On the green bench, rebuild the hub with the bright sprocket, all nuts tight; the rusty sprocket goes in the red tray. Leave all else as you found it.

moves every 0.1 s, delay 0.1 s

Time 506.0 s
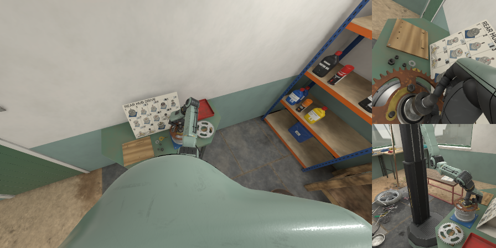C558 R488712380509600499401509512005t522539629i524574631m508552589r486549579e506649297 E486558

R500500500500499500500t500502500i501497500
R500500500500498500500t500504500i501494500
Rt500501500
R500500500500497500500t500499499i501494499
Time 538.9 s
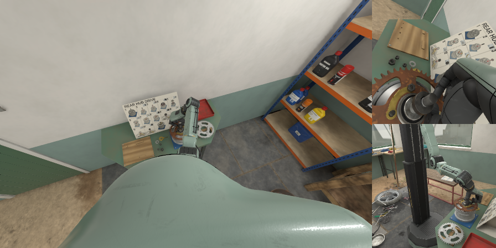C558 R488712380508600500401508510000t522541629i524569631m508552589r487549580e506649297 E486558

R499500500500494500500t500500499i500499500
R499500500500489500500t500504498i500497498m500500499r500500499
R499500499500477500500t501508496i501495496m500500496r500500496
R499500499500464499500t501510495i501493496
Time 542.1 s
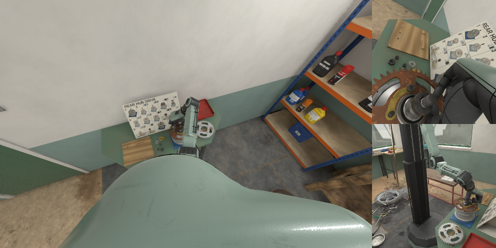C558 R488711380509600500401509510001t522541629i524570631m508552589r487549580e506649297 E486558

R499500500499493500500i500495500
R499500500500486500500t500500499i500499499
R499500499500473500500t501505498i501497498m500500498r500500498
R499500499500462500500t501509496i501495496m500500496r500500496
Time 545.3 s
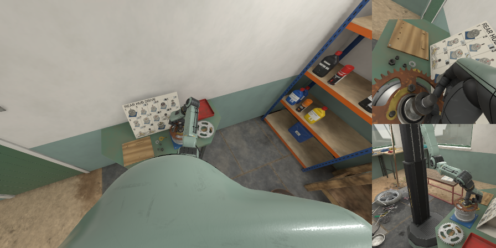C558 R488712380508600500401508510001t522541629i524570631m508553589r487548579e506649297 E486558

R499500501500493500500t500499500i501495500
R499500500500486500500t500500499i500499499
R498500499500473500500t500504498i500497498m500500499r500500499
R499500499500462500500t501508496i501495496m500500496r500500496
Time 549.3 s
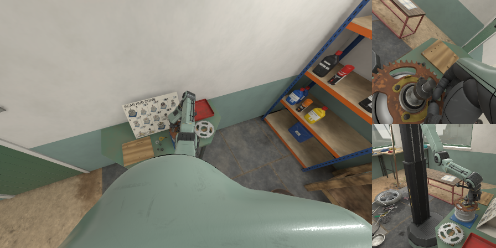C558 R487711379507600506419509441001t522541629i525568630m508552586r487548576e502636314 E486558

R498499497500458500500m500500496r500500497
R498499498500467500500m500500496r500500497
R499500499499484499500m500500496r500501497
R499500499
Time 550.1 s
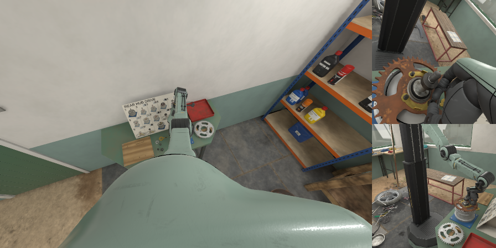C558 R487711379503600508454508412000t523541630i525568631m508553577r487550569e498627322 E486558

Rt500505498i500496498
R499498499t500499500i499500500m500499501r500499501
R499497500500510500500i499501500
R499497501500527500500i500502500
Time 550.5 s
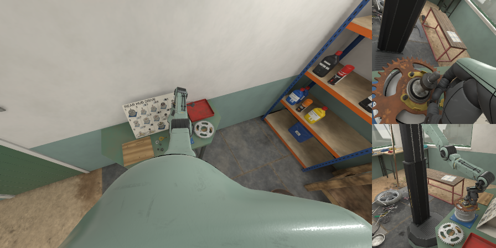C558 R487710379504600507449508414001t523540630i524568631m508552577r487550569e498628321 E486558

R501499501500539500500t500497500i499505500m500500505r500499504
R502500501500543500500t500498499m500500507r500499507
R502501502501543500500t500499499i500503500m500500507r500499507
R501502502501543500500m500500507r500500506
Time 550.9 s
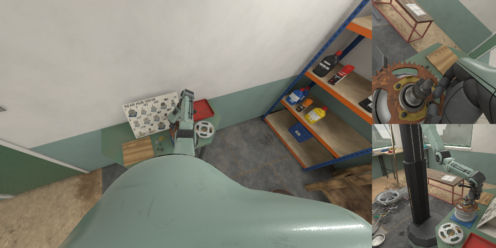C558 R487710380508600504409509460005t522538629i524573631m508552584r487548576e504640310 E486558

R501504501500544500500t500501500i500501500m500500503
R501504501500539501500m500501503
R501502500501522501500m500501502r500500501
hold
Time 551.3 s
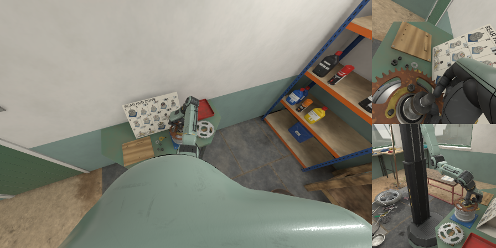C558 R488711380508600499401508511005t523539629i524574631m508553588r487548579e506649297 E486558

hold
hold
hold
Ri500499500
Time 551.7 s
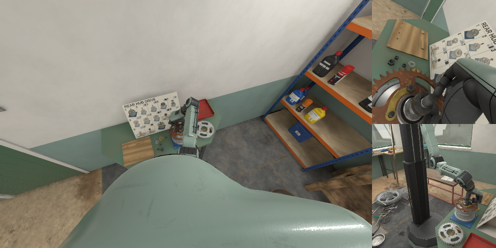C558 R488711380508600499401508511005t523539629i524574631m508553589r487548579e506649296 E486558

R500500500500499500500t499504500i500496500
R500500500500498500500t500505500i501495500
R500500500500497500500i501495500
R499500500500492500500t500499499i500495500
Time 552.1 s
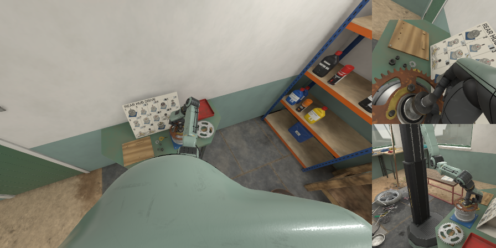C558 R488711380508600500401508509000t522542630i525569631m508553589r487548579e506649297 E486558

R498500500500486500500t500500499i500499500
R498500499500473499500t500504498i500497498m500500499r500500499
R499500499500462499500t501508496i501495496m500500496r500500497
R499500499499458500500t501511495i501493496r500500496
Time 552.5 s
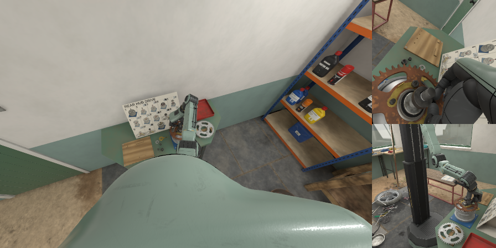C558 R487711380508600503405509470001t522540629i525568630m508553588r487548578e505642307 E486558

R498500499499457500500m500500496
R498499498500457500500i502492496m500500496r500500497
R499499498500458500500m500500496r500500497
R499499498499468500500m500500496r500500497
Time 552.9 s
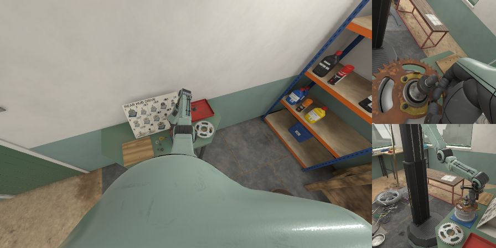C558 R487711379504600508442509419001t522541629i525568630m508553582r487548574e499630319 E486558

R499499499499484499500i501492496m500500496r500501497
Rr500501497
Rm500500497r500501497
hold
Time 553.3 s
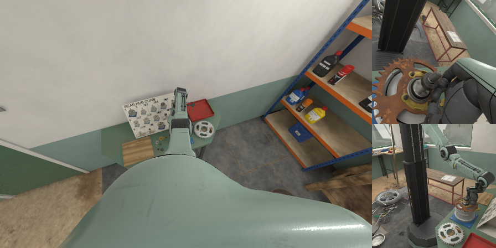C558 R487711379504600507454508412001t522541630i525568631m508553578r487550570e497627322 E486558

Rt500506497i500496498m500500499
R499498500t501500500i501500500m500500501r500500502
R499497500500510500500t500499500i500501500m500500502
R499497501500527500500
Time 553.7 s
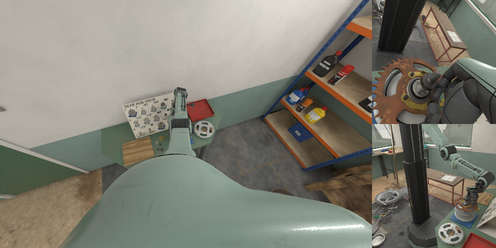C558 R487711379504600507449508414001t523540630i525568631m508553578r487550571e498628321 E486558

R501498501500539500500t500497500i499504500m500500503r500499502
R502499501501543500500i499505500m500499506r500499505
R502501501501543500500t500499499m500500507r500499506
R501503501500544501500m500500507r500500505
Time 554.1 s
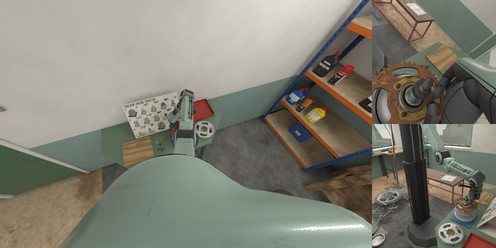C558 R487710379508600504409509460006t523538629i524573631m508552584r487548576e504640309 E486558

R501504502500544501500t500501499r500500503
R502503502501538500500m500500503r500500502
R501501500501521500500
Rr500500501
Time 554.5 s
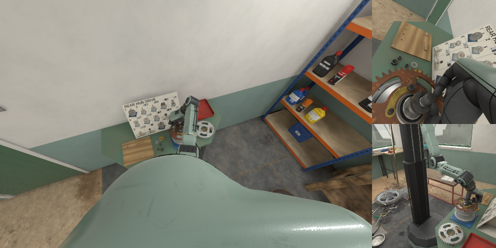C558 R488711380509600499401509511005t523539628i524573631m508552589r487548579e506649297 E486558

R500501501500501500500
R500501501
hold
Rt499502500i500498500
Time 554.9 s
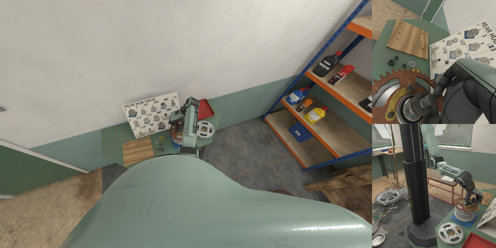C558 R488711380509600499401509512005t523539628i524573631m508552589r487548580e506649296 E486558

R500500500501499500500t499505500i500495500
R500500500500498500500t500504500
R500500500500498500500t500499500i500495500
R499500500500497500500i501495500
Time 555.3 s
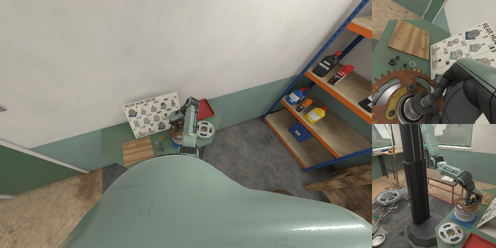C558 R488711380509600500401509510001t522541629i524569631m508552589r487548580e506649297 E486558

R499500500500492500500t500501499i500499499
R499500499500483500500t501505498i501497497m500500498r500500498
R499500499500470500500t501509497i501494496m500500496r500500496
R499500499500461500500t501510496i501493496
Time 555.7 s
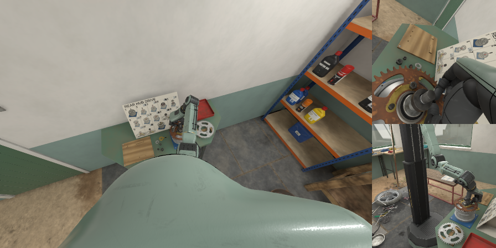C558 R487711380508600502402509482001t522540629i525568630m508553587r487548577e505644304 E486558

R499500499499458500500t501511495i501492496m500500496r500500496
R498500498499458500500m500500496r500500497
R499500498500458500500m500500496r500500497
R499500498500458499500m500500496r500501497
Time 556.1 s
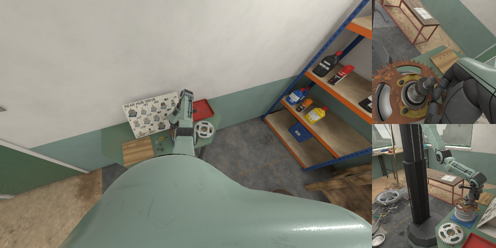C558 R487711379505600507432508427001t522540629i525568630m508553582r487549573e501632318 E486558

R499500499500470499500
Rm500500496r500501497
R499500500500498500500
Rm500501497r500501497
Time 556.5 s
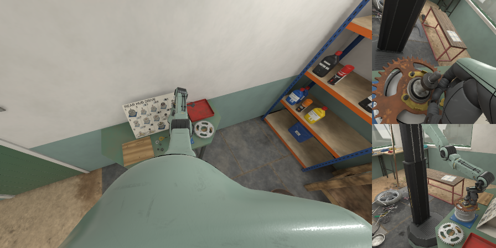C558 R487711379503600508454509412001t523540629i525568630m509553577r487550570e498628322 E486558

Rt500510496i501493497
R499499500t500504498i500497498m500501500r500501500
R499498500t500499500i500500499m500499501r500499502
R499497501500513499500i500501500
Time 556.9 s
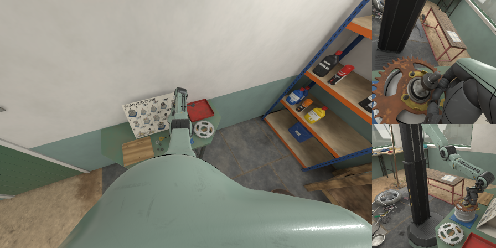C558 R487711379503600508454508412001t522540629i525568630m509553577r487550569e498628321 E486558

R499497501500530499500t500499500m500499501
R501499501500540500500t500497500i499505501m500499505r500499503
R502500501500543501500t500498500i499505500m500500507r500499506
R502501502500544501500t500500499m500500507r500499507
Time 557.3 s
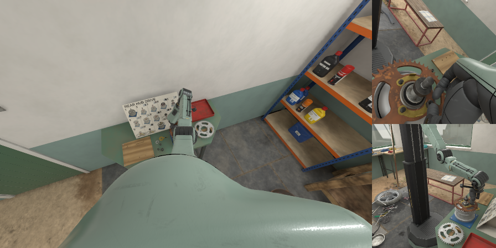C558 R487710380508600505415509448005t522538629i524572631m509552582r487549573e503637313 E486558

R501503501500544500500m499500507r500500506
R501504501501544500500t500501500
R501503501501536500500r500500502
R501501500501518501500m500501502
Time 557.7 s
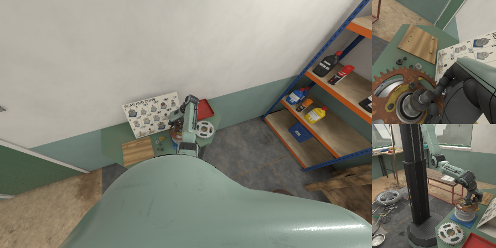C558 R488711380509600499401509507005t522539629i524573631m508552588r487548579e506648298 E486558

R501500500501505501500r500500501
hold
hold
hold
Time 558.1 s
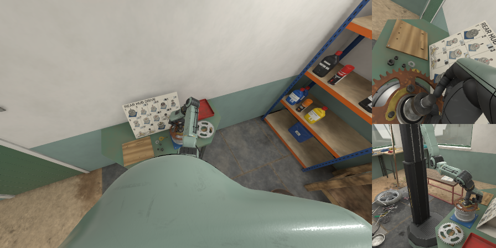C558 R488711380508600499401508512005t522539629i524574631m508553589r487548580e506649296 E486558

R500500499500499500500t500501500i500499500
Rt500505500i501495500
R500500500500498500500
R500500501500497500500t500499500i501495500
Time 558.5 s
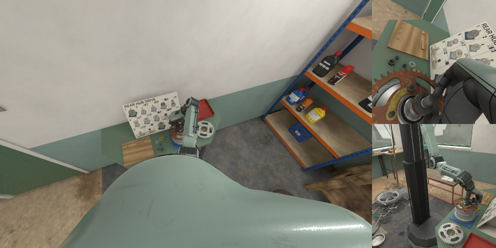C558 R488711380508600500401508510001t522541630i525570631m508553589r487548580e506649297 E486558

R499500501500493500500i500495500
R498500500500486499500t500501498i500499499
R499500499500473499500t500506497i500497497m500500498r500500498
R499500498500462500500t501510496i501495496m500500496r500500496
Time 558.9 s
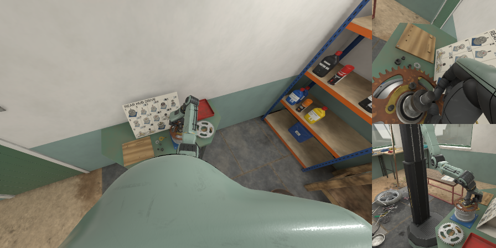C558 R488711380509600502401509486001t522540629i525568630m508553589r487548579e505645303 E486558

R499500498499457500500t501510496i501493497
R498499498499457500500t501510496m500500496r500500496
R498500498500458500500i501492496m500500496r500500497
R499500498500458500500m500500496r500500497
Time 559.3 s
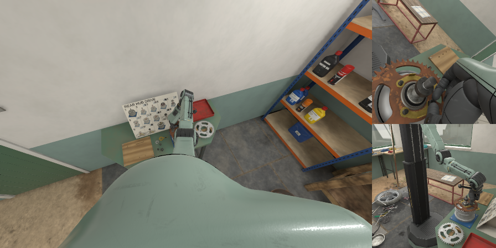C558 R487711379505600507430509429001t522540629i525568630m508553584r487549574e501633317 E486558

R499500498499467499500m500500496r500501497
R499500499499484499500
Rm500500496r500501497
hold
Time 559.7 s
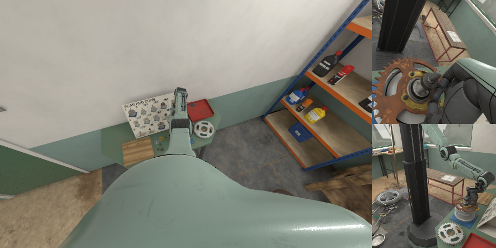C558 R487711379503600508454508411001t523540629i525568630m508553579r487550571e498627322 E486558

Rm500501497r500501497
R499499500t500505498i501496498m500501500r500500499
R499498500t500501500i500499500m500500502r500500502
R499497500500510500500t500499500i500501500
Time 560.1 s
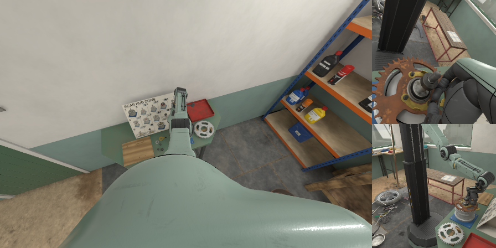C558 R487711379504600507454508412001t523540630i525568631m508554578r487550569e498627322 E486558

R500497501500527500500
R501498501500539500500t500497500i499505500m500500502r500499502
R501500501500543500500t500498499i499505500m500498505r500499505
R502501502501543500500t500500499m500498505r500499506
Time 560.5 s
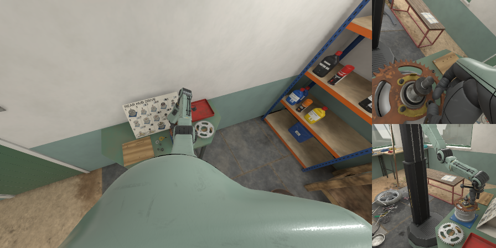C558 R487710379507600504416509446005t523538629i524572630m508553581r487549573e503636313 E486558

R502502502501544500500m500500503r500499506
R501503501500544501500m500500503
R501503501500538501500r500500502
R501502500501521500500m500500503r500500501
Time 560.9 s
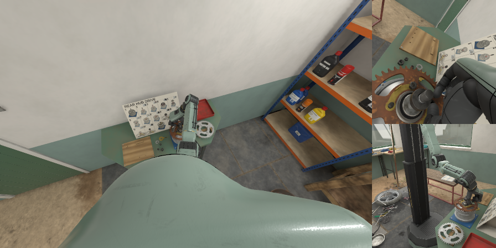C558 R488711380508600499401509506004t523539629i524573631m508551586r487548579e506648299 E486558

R501501500501507500500m500500503
hold
Rm500501502
hold
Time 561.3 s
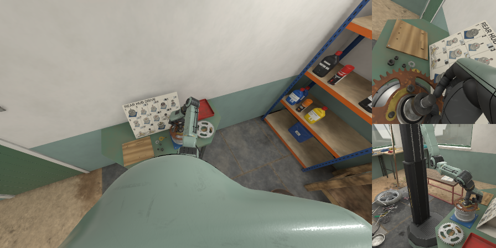C558 R488711380508600499401508512004t523539629i524573631m508552589r487548579e506649296 E486558

Ri500499500
R500500500500499500500t500504500i501496500
Rt500505500i501495500
R499500500500498500500i501495500
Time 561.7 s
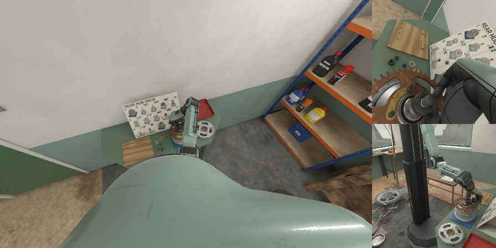C558 R488711380508600499401508511001t523541629i525570631m508552589r487548579e506649297 E486558

R499500500500498500500t499499500i500495500
R499500500500494500500t500500499i500499499
R499500499500488500500t500504497i500497497m500500499r500500499
R499500499500477500500t501508496i501494496m500500496r500500496
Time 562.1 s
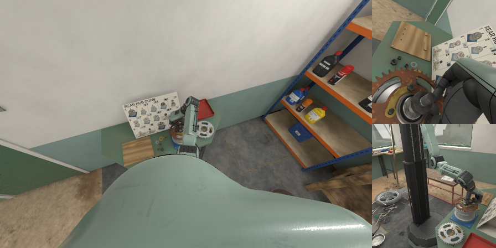C558 R488711380508600500400508501001t522540629i525568630m508552589r487548579e506647299 E486558

R499500499500465500500t501510495i501493496
R498500499500458500500m500500496r500500496
R498500499500457499500t501511495m500500496r500500497
R499499498500458499500m500500496r500500497
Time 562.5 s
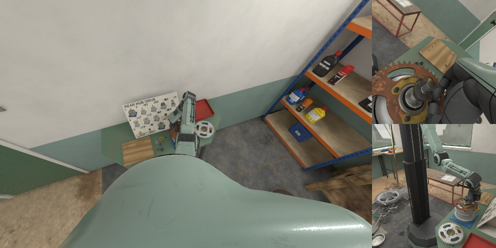C558 R487711379507600506417509445001t522540629i525568630m508553584r487548574e503637313 E486558

R499499498499458500500m500500496r500501497
R499500498499463500500
R499500499499479500500m500500496r500501497
hold
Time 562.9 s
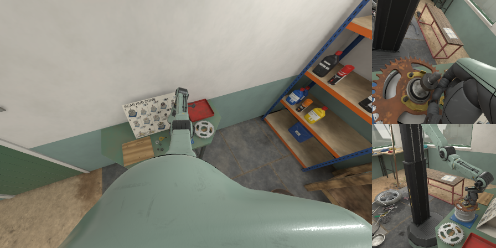C558 R487711379503600508453508412001t523540629i525568630m508553579r487549571e498627322 E486558

R499500500500499499500m500501497r500501497
hold
hold
R499498500t500507497i501495498r500501500
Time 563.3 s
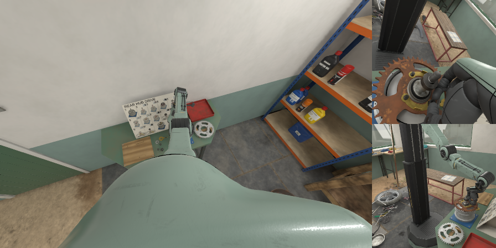C558 R487711379504600507454508411001t523541629i525568630m508554576r487550568e497627322 E486558

R499497500500504500500t500502499i500499499r500500501
R499497500500519500500t500499500i500501500
R500497501500534500500
R501499501501541500500t500495501i499506501m500499506r500499504
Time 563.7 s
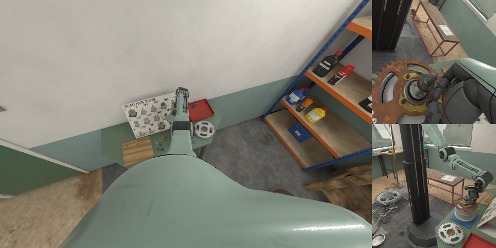C558 R487710379506600506432508427001t523541629i525568630m508554576r487550569e501632318 E486558

R501500502501543500500t499498500m500500507r500499506
R501502502500544500500m500500507r500499507
R501503502500544501500m500500507r500499506
R501504501501544501500t500501500m500500503r500499505
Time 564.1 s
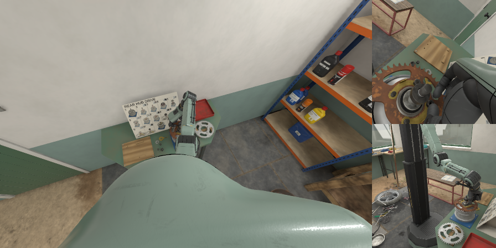C558 R487710380509600501402509484006t522538629i524573631m508553585r487549577e505644304 E486558

R501503500501531500500m500500503
R501501499500513500500m500500502
hold
Rm500500502
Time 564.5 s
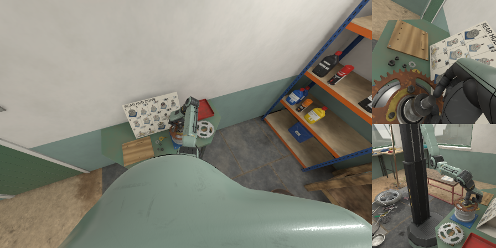C558 R488711380509600499401509512005t522539629i524573631m508553588r487548579e506649297 E486558

hold
hold
Rt500502500i500497500
R500500500500499500500t500505500i500495500
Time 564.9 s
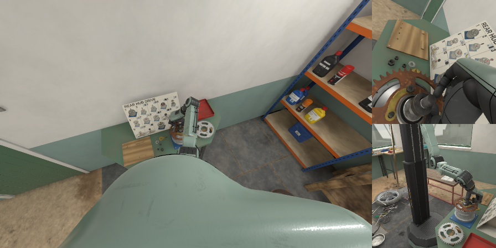C558 R488711380509600499401509511004t522540629i524573631m508553590r487548579e506649297 E486558

R500500500500498500500i501495500
R500500501500497500500t500499499i500495500
R499500500500493500500i500495500
R499500499500486500500t500503498i500498498
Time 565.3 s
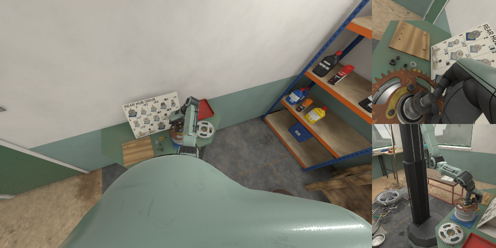C558 R488711380509600500401509505001t522540629i524568632m508553590r487548579e506648298 E486558

R499501499500473500500t501507497i501496496m500500497r500501497
R499500499500462500500t502511495i502493495m500499496r500500496
R498500499500457500500
R498500498500457500500m500500496r500500497
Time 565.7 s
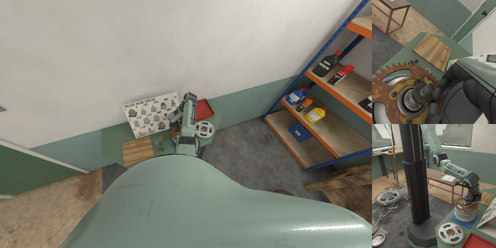C558 R487711380507600505411509455000t522540629i525568630m508552586r487548576e504639311 E486558

R499500498499458500500m500500496r500500497
R499500498499458499500t501511495m500500496r500500497
R499499498500468499500m500500496r500501497
R499499499500485500500m500500496r500501497
